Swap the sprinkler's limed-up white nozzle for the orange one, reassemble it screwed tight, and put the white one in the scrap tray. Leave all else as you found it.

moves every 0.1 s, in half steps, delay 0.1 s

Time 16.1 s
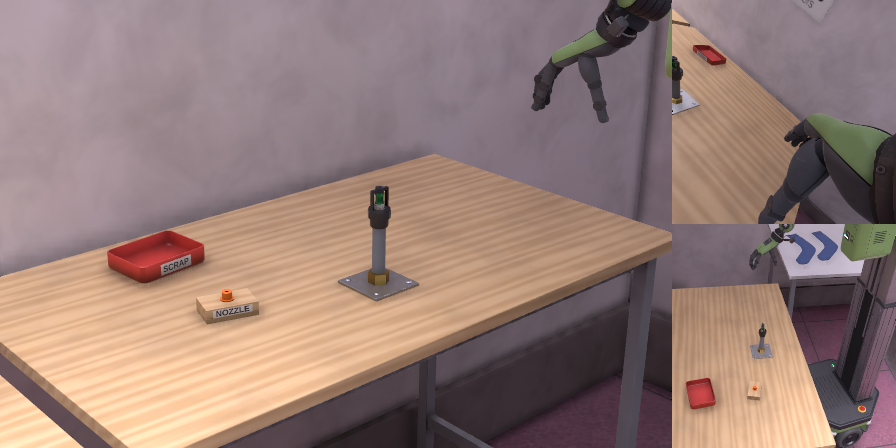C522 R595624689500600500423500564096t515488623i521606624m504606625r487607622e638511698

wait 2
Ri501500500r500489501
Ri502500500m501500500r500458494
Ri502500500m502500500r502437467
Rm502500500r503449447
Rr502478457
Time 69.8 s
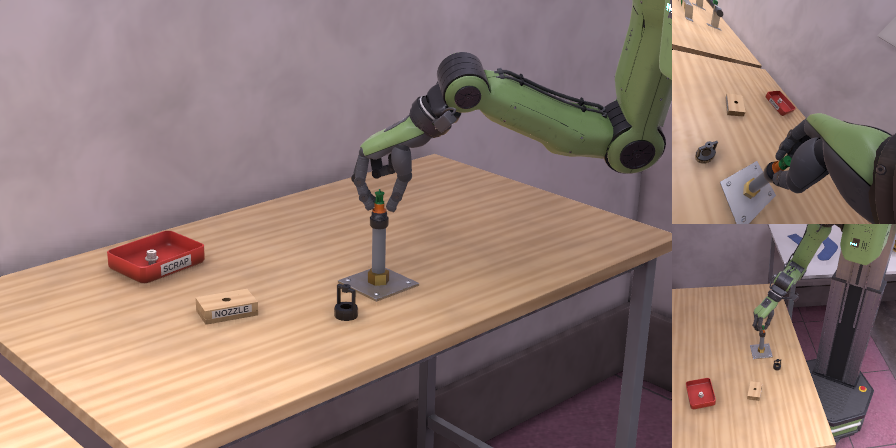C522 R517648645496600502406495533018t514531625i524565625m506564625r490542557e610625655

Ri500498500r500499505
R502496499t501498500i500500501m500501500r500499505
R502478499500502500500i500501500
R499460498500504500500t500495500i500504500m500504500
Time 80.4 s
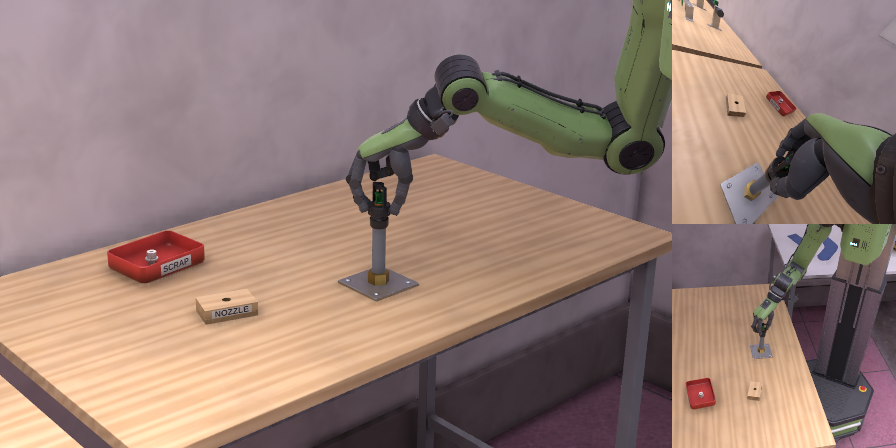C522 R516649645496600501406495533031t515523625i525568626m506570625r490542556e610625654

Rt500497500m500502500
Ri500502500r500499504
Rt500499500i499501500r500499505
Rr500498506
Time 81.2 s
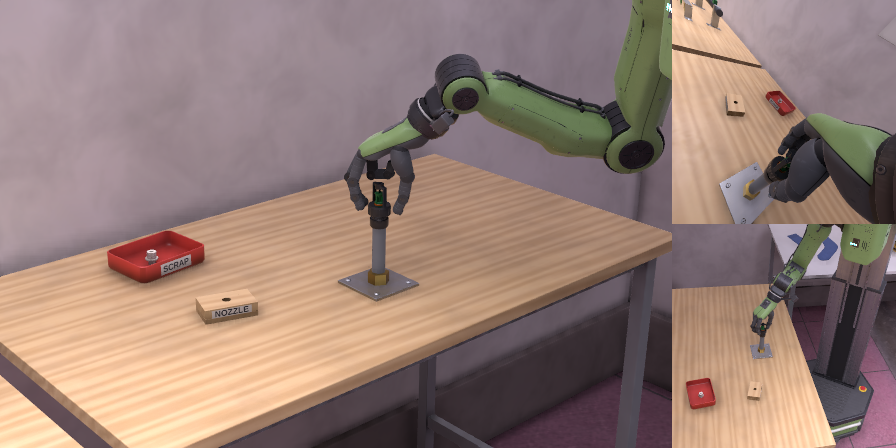C522 R516648646495600502406495534044t515517625i524576626m506576625r490540564e610625655

R498468533500520500500
R490472531500518500500
R483478521500512500500
R486488500500502500500
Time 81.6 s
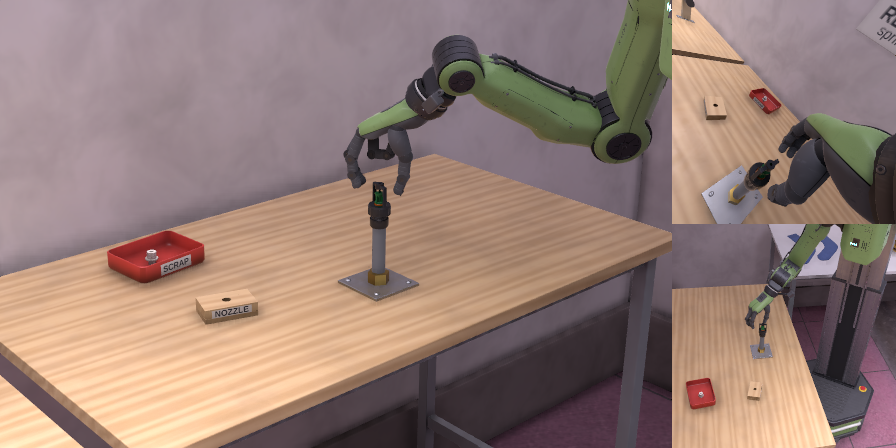C522 R516642652496600502411495546050t515514625i524579626m506579625r490540566e606623660

R493494478500490500500
R497498466500484500500
R493498464500482500500
R482500466500484500500
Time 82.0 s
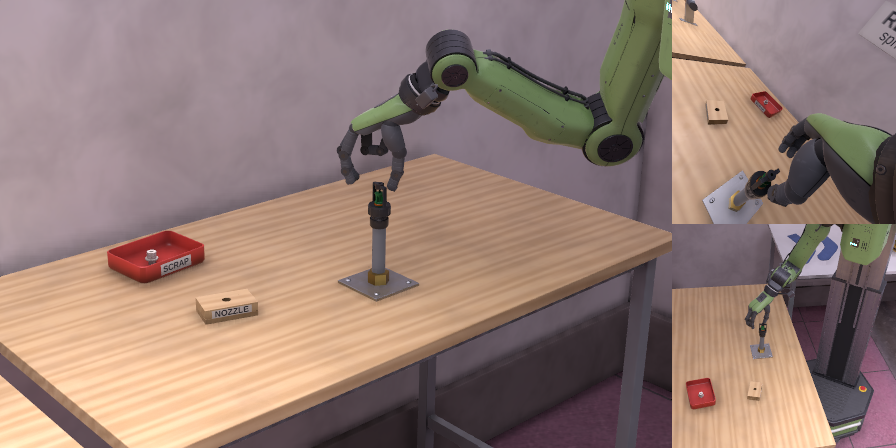C522 R513640648495600502409495541050t515514625i524579626m506579625r490540566e602624655

R469502472500486500500
R461500485
R460500505500502500500t502502500
R470500527500510500500t503504500
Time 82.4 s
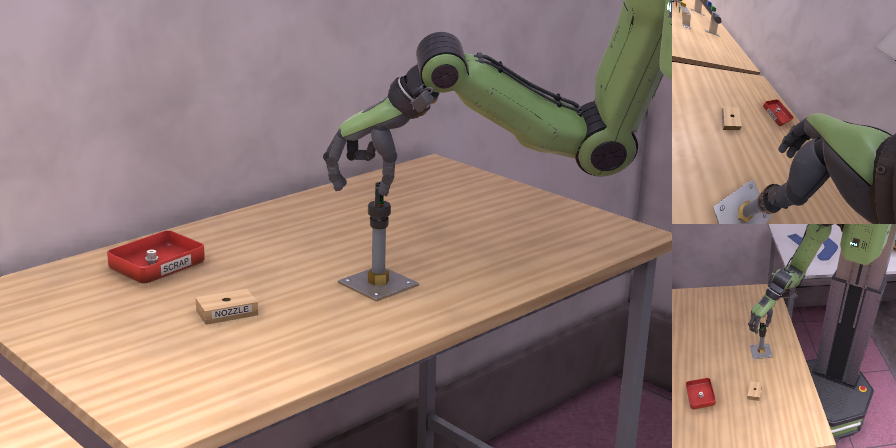C522 R507640644496600502406495533053t514511625i524579626m506579625r490540566e596625651

R485502542500516500500
R506500544500518500500t500505499
R522500540500518500500
R536500524500512500500
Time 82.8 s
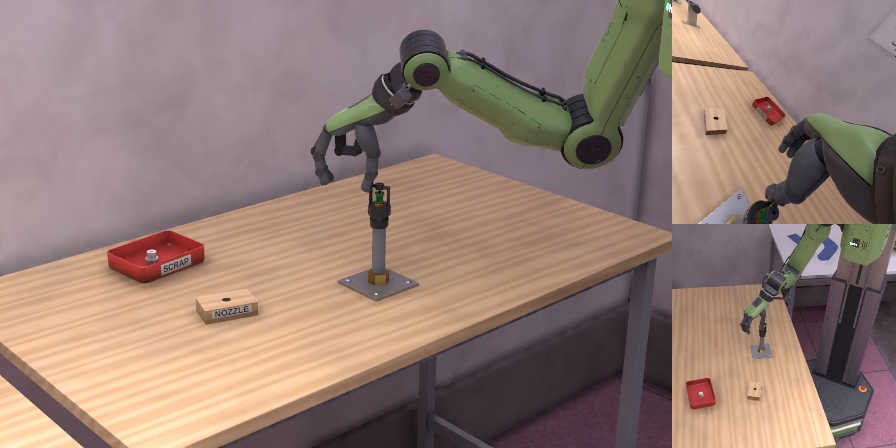C522 R505640651496600502410495544048t518516624i524579626m506579625r490540566e596622657

R542502505t497500500
R538502484500494500500t496498500
R525502466500486500500t496496501
R506500455500482500500t498494501
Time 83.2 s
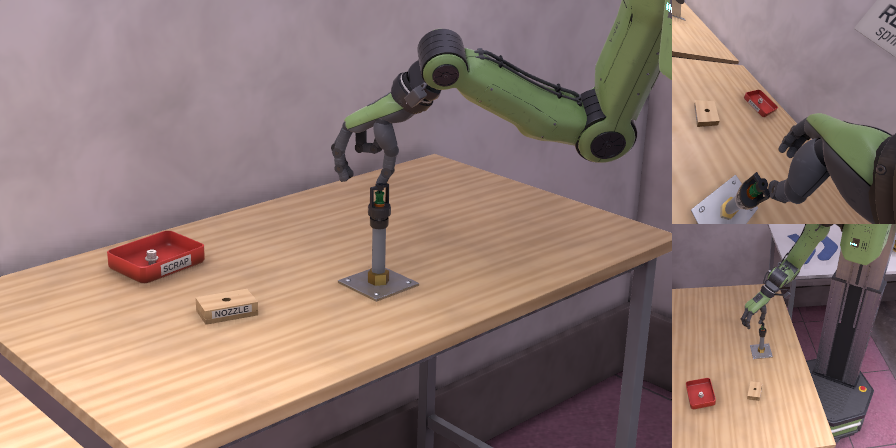C522 R512640652496600502411495546044t515520624i524579626m506579625r490540566e602623659

R489500455500480500500t500494501
R471500464500484500500t502495500
R461500481500492500500
R460500505500500500500t504500500
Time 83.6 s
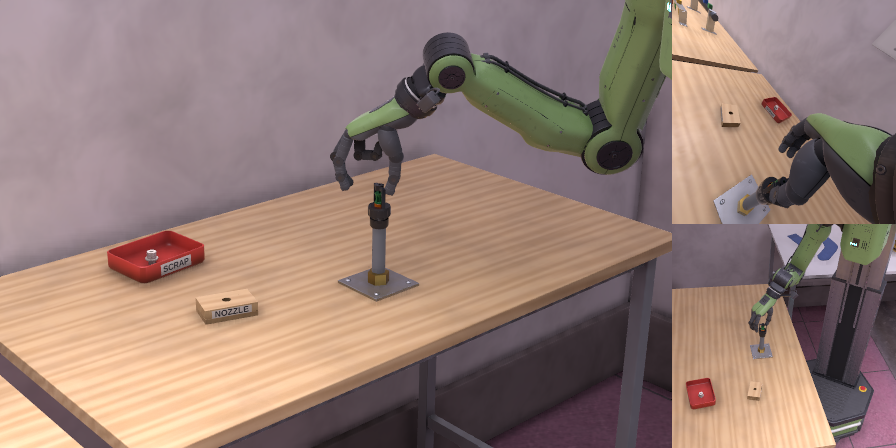C522 R511640644496600502406495534052t511512624i524579626m506579625r490540566e601625652

R468502524500508500500t504503500
R482502538500516500500
R498500544498520501500t501506500
R518500541501518502500t500506500
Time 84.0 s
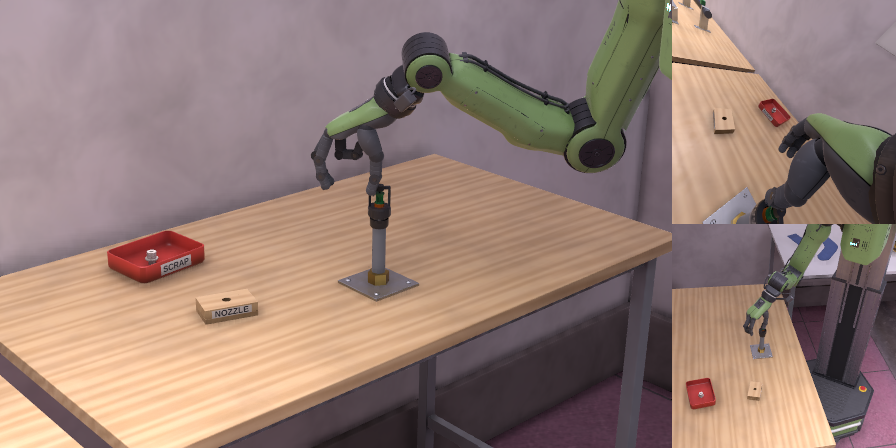C522 R504641647496600502408496539054t517510624i524579626m506579625r490540566e595624653

R534500530501514502500t498505500
R542500508500506500500t496502500
R540502488500496500500
R528502469502486499500t496497500
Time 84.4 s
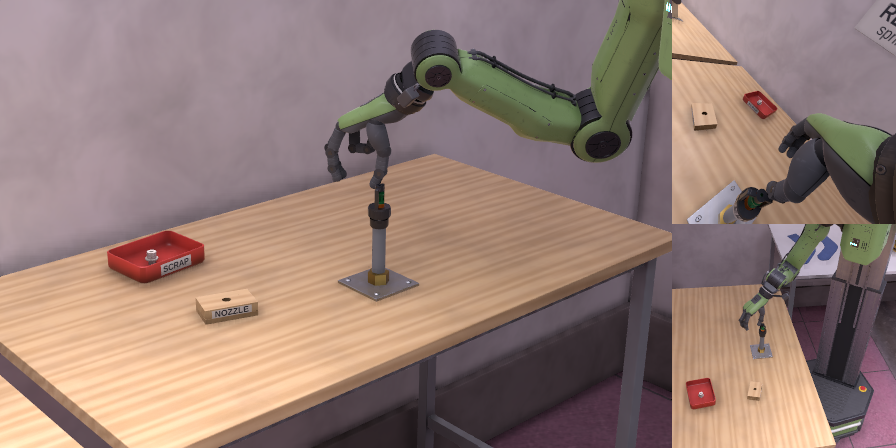C522 R511641653495600502412495547045t517519624i524579626m506579625r490540566e602623659

R512502456502482499500
R489500455500480500500t499495500
R474500462500484500500t501495501
R462500480500490500500t503496501
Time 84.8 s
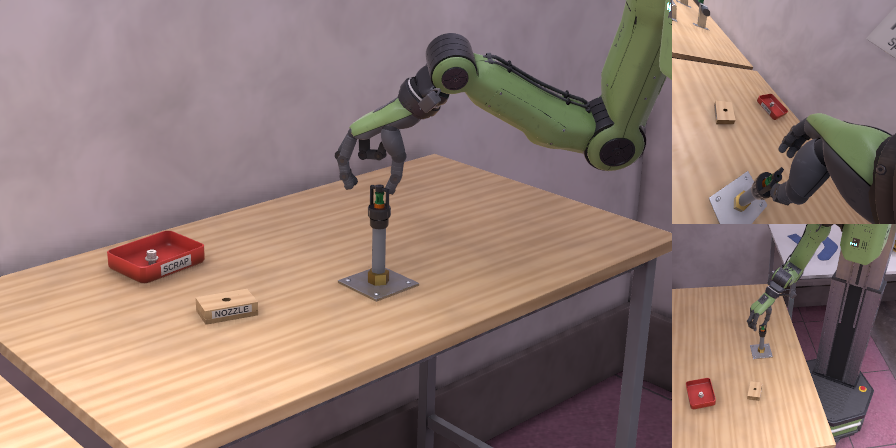C522 R512641646495600502407495537048t512516624i524579626m506579625r490540566e603625654

R460500498500498500500t504499500
R466500521498508501500t505502500
R478500536500514500500t503504500
R498502544500518500500t502505500
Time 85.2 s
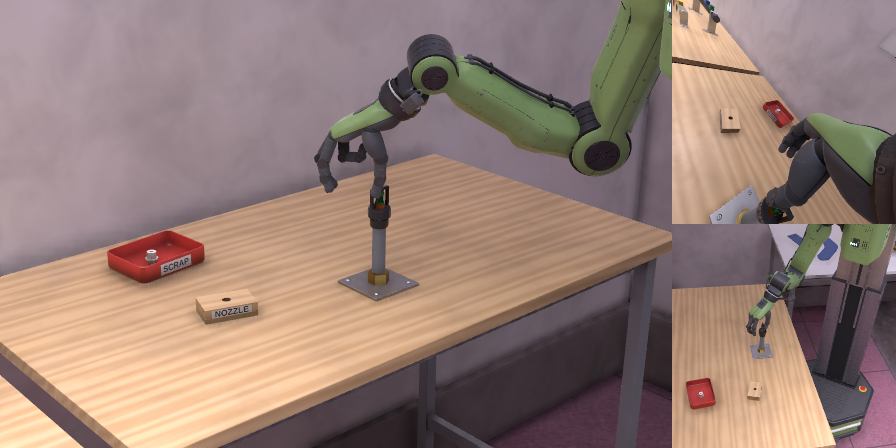C522 R505641645495600502406495535055t515509625i524579626m506579625r490540566e596624651

R514500543500518500500t500506500
R530500530500514500500t498505499
R541500514500508500500t495503499
R540502492500498500500
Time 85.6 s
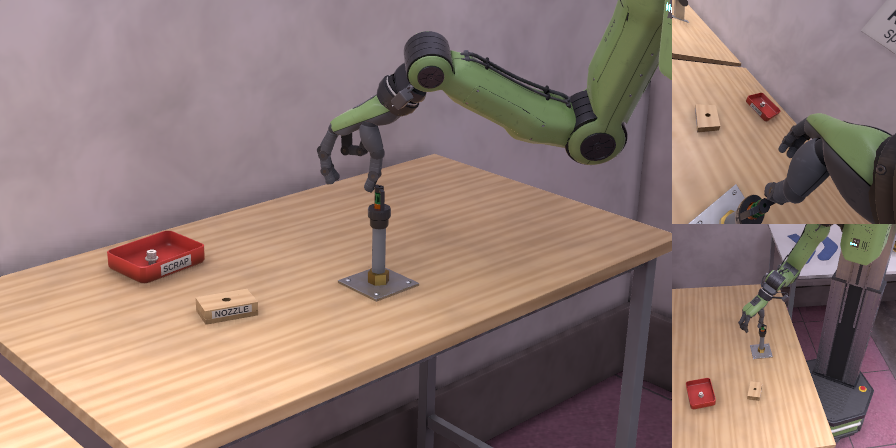C522 R507641653496600502411495546048t520516624i524579626m506579625r490540566e598622658

R531502474500490500500t495497500
R514502464500484500500t497495501
R500502464500484500500t499494501
R491502475500490500500t501494501
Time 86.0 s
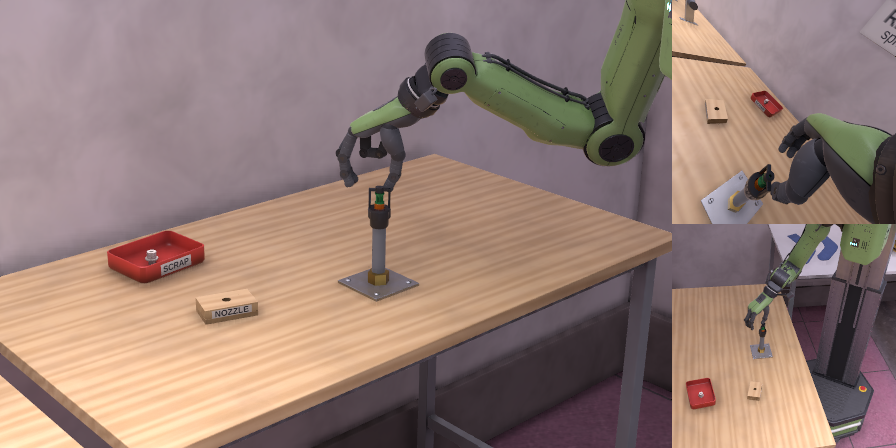C522 R513641648495600502408495540047t512517624i524579626m506579625r490540566e603624656

R488502486500494500500
R487500492500496500500t503497500
R486500493t504499500
R484500494500498500500t505500500
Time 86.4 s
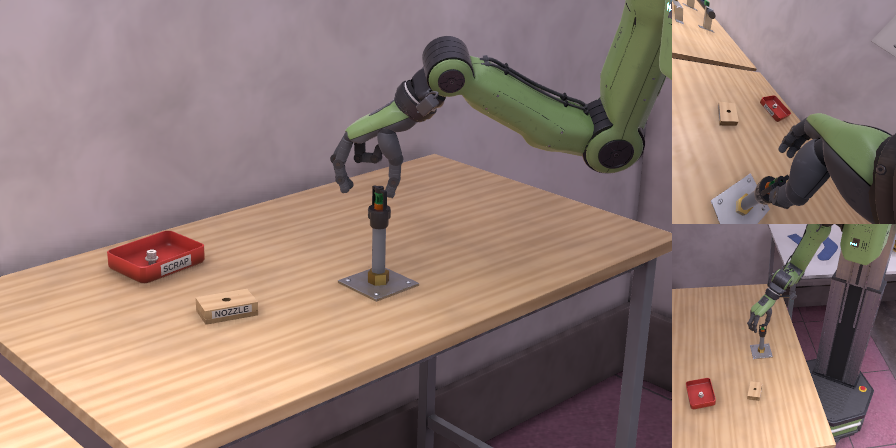C522 R511642646495600502407495536052t511512624i524579626m506579625r490540566e602625653

R487500494500498500500t505502500
Rt505503500
Rt504505500
Rt503505500
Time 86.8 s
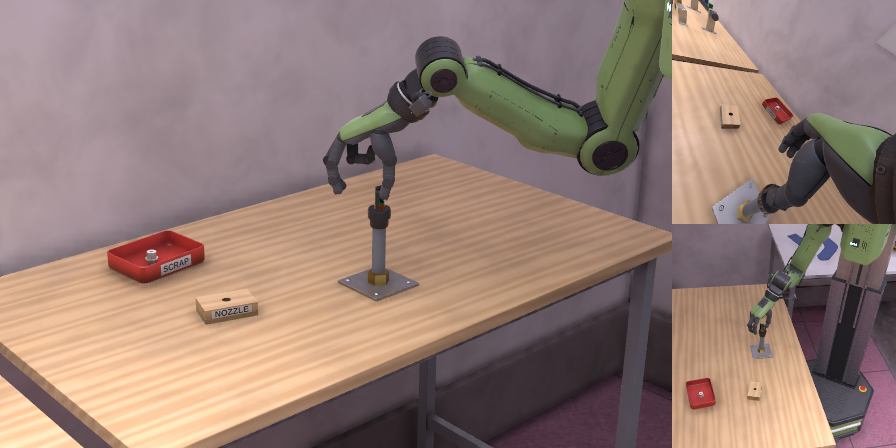C522 R509642645496600502406495535054t515510624i524579626m506579625r490540566e600625652

Rt502506500
R497500499
Rt501506500
hold
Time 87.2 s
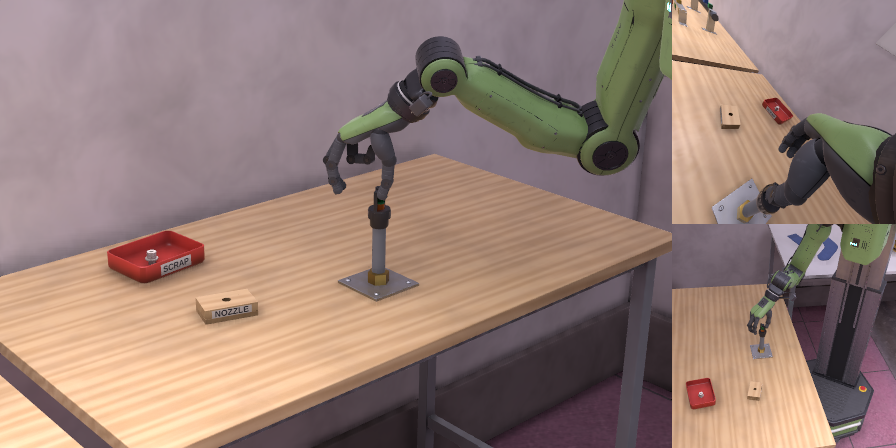C522 R509642645495600502406495535051t516513624i524579626m506579625r490540566e600625652

hold
Rt500505500
hold
R493500497500498500500
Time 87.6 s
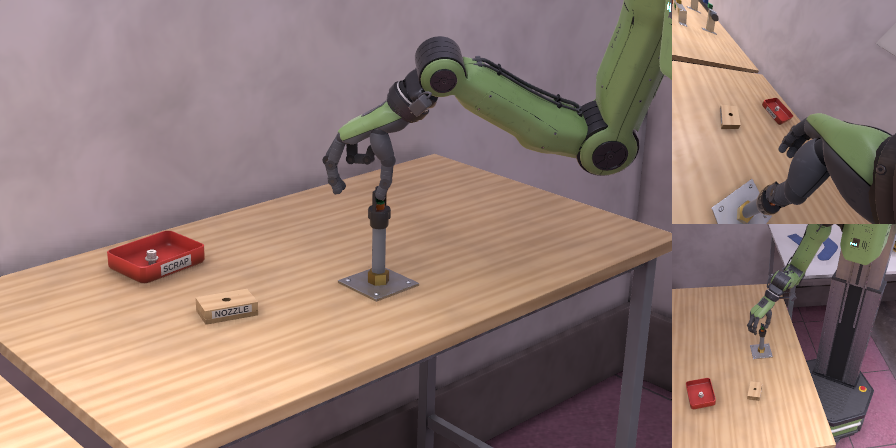C522 R509642645495600501406495535050t516514625i524579626m506579625r490540566e600625652

R489500495500496500500t500505499
R488500496t500505499
R488500501500500500500
R490500507500502500500
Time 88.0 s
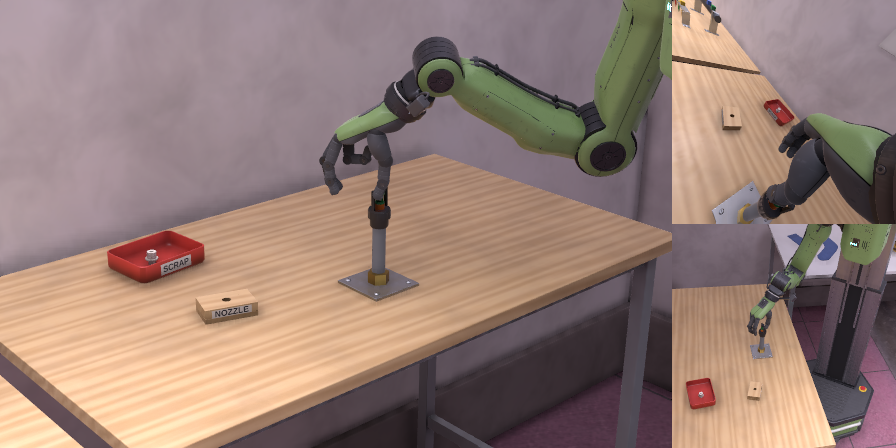C522 R507642644495600502406495533051t516513624i524579626m506579625r490540566e599625651

R489500509500504500500t500507500
R491500511500504500500
R491500511500504500500t498509500
R490500514500504500500t497511499
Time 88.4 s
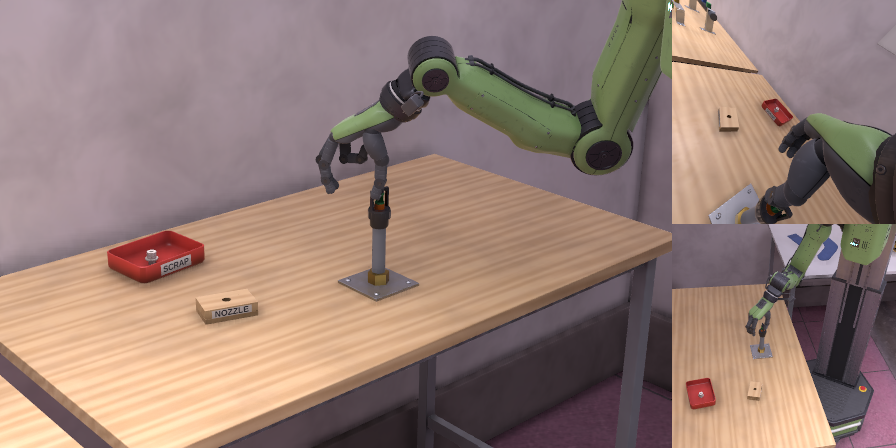C522 R506642645496600502407495535054t517510625i524579626m506579625r490540566e597625651

R491500516501504502500t497513499
R492502517501504502500t495515499
R499502498499498498500t494518499
Rt492520498
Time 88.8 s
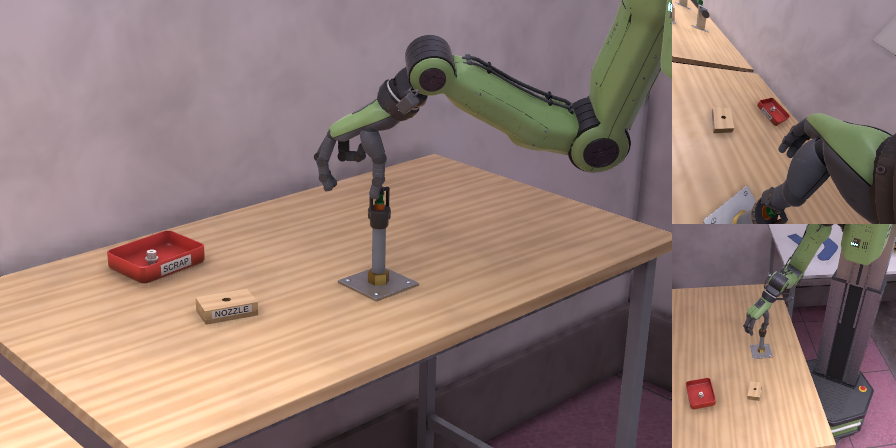C522 R505642647495600502408495539058t521506625i524579626m506579625r490540566e596624652

R497502499500498500500t492519498
Rt493518497
Rt493519497
Rt492519497
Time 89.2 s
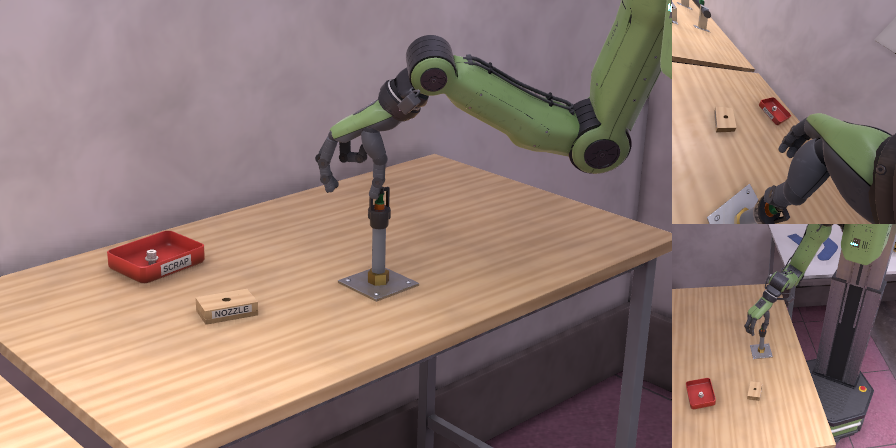C522 R506642646496600501408496538053t518511625i524579626m506579625r490540566e597624652

R495500503t492519497
R499500496503494501500
R505500489503492501500t492520496
R512496489501492502500t492519496
